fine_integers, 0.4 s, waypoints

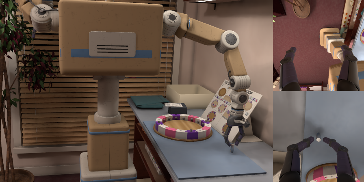R -106 -607 818, 0 1 -100, -12 99 0, 25, tips 0 -21 146, 0 20 146. L 297 279 1289, 0 0 -100, 0 -100 0, 126, tips 0 75 146, 0 -74 147. Base. Camera -1326 162 1390, 95 -21 -23, -21 -98 4
-10566,-60693,81761,-1948,31336,79,2479,0,-2090,14613,0,2049,14634,29704,27919,128858,31411,11,-44,12610,0,7456,14602,0,-7401,14657,0,0,0

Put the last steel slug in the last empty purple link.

-10524,-60698,81390,-1953,31345,29,1706,0,-1817,14664,0,1781,14688,29715,27933,128860,31404,12,-28,12610,0,7456,14602,0,-7401,14657,0,-3,-2
